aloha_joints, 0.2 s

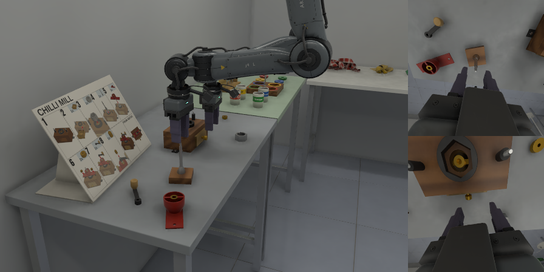R joints -4 -2 -40 80 17 -77 16, 320 -10 83, 1 0 -100, 12 -99 0, 62. L joints -21 -2 3 108 15 -87 -19, 299 279 148, 0 0 -100, 0 -100 0, 40. Torso joints 743. Base. Camera -202 1199 581, 38 -84 -38, -91 -42 0
[-0.372, -0.038, 0.057, 1.886, 0.269, -1.513, -0.334, 0.42, -0.066, -0.029, -0.691, 1.398, 0.302, -1.348, 0.272, 0.66, 0.743, 0.000, 0.000, 0.000]

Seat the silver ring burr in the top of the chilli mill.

[-0.373, -0.037, 0.055, 1.886, 0.269, -1.513, -0.333, 0.42, -0.185, 0.083, -0.661, 1.541, 0.211, -1.338, 0.165, 0.66, 0.743, 0.000, 0.000, 0.000]
